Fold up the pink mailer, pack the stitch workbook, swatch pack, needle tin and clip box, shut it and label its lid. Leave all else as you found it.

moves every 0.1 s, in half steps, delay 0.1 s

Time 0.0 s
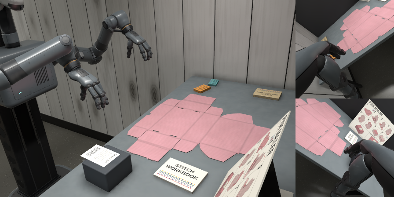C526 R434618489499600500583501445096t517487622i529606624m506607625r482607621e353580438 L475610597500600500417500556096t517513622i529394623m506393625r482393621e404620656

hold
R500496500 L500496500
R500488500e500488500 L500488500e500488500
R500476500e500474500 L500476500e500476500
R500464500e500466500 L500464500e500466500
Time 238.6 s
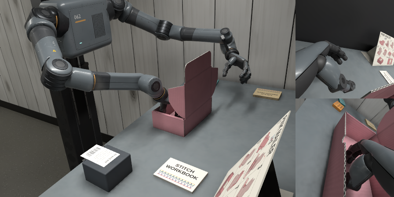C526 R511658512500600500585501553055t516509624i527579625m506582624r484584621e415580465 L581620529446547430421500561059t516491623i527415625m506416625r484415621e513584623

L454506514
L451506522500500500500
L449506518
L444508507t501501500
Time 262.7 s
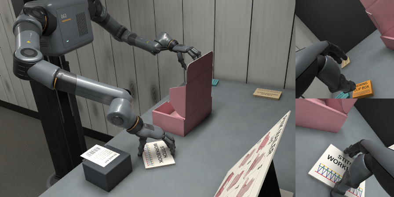C526 R491658454502600505599497517096t517490623i529605624m506607624r482604621e391570468 L545625592539587469432550553062t517492623i527414625m506414624r484414621e446595683

R496506495500502503500m500497500
hold
Rt500501501 L501500498
hold
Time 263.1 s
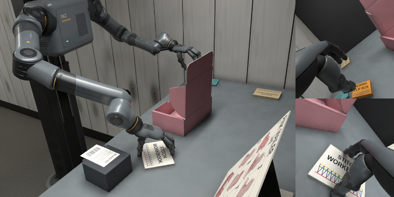C526 R490658454502600505599497516096t517489622i529603624m506606624r482604621e391570468 L545625592539587469432550553062t517492623i527414625m506414624r484414621e446595683

hold
R500500500500500500500
R495502504500504500500
R490504510500510500500
R478506524500520503500
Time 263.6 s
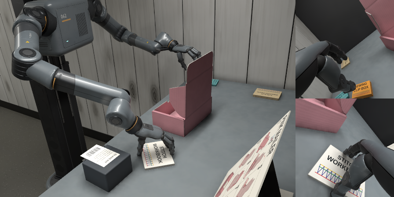C526 R490658454503600506599496514096t517489623i529602625m506605624r482603621e389569467 L545625592539587469432550554062t517492623i527414625m506414624r484414621e446595683

R467506536500528503500
R462504547500532503500
R460506553502534501500
R459506552502538501500
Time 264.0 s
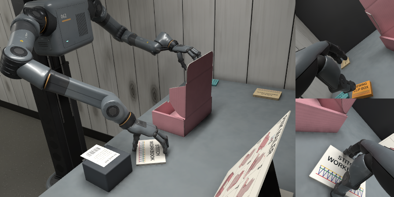C526 R483657462503600505600497493096t517489623i529602625m506606624r482603621e377570466 L545625592539587469432550554062t517492623i527414625m506414624r484414621e446595683

R460506550502538501500
R461506548500538503500
R459508547500538503500
R458508546500536503500
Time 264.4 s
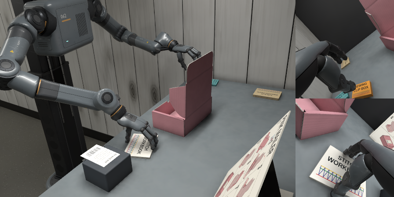C526 R475658473504600504594497465096t517489623i529602625m506606624r482603621e365580470 L545625592539587469432550554062t517492623i527414625m506414624r484414621e446595683

R459506544500532503500
R461506538500524503500
R460506533500514503500
R460506528502508501500
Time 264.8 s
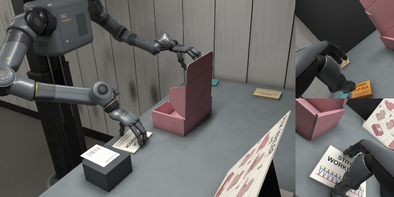C526 R467657482505600502584497446096t517490623i529602625m506606624r482604621e358585474 L545625592539587469432550554062t517492623i527414625m506414624r484414621e446595683

R460506526
R459506523
R463504521
R471504517
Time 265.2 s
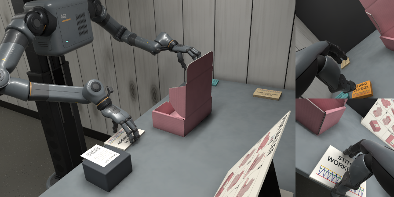C526 R459658487506600503583497445096t517490623i529602625m506606624r482604621e352584475 L544625592539587469432550554062t517492623i527414625m506414624r484414621e446595683

R480506511500500503500
hold
hold
R497504500t500503501i500501500m500496501
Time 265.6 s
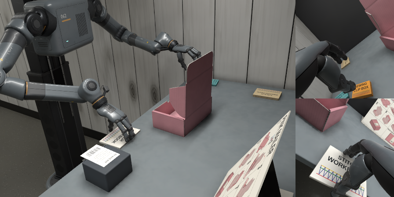C526 R456658490506600503583497445096t517490623i529601625m506606624r482604621e350584476 L545625592539587469432550554062t517492623i527414625m506414624r484414621e446595683

hold
hold
R494504501
R490504503
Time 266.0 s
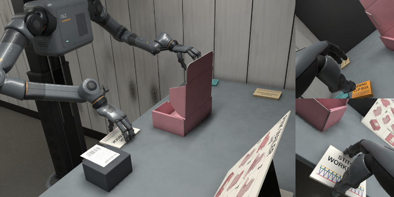C526 R455657490506600503583497445096t517491623i529603625m506606624r482604621e350584476 L544625592539587469432550554062t517492623i527414625m506414624r484414621e446595683

R489504505
R489504505
R490504503
hold
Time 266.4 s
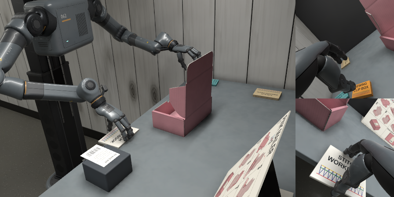C526 R454657491505600503583497445096t517491623i529603625m506606624r482604621e348584476 L545625592539587469432550554062t517492623i527414625m506414624r484414621e446595683

hold
hold
R498500499t500501500r500501500
R497500500t500499500i500501500m500498501
R496500502t500494498i501505498m500503499r500505499
